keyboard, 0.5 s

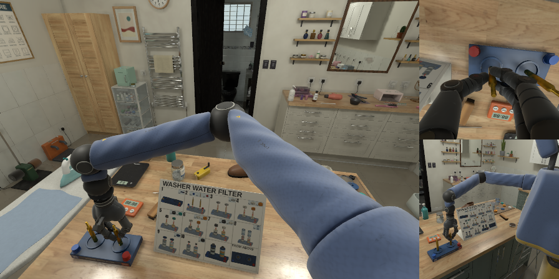R -357 695 450, -1 100 0, -100 -1 9, 0, tips 0 -11 176, 15 10 177, -15 13 178. Base. Camera 800, 0 51 86, 100 0 0

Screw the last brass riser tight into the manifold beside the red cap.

> a2 s4 e44 x1
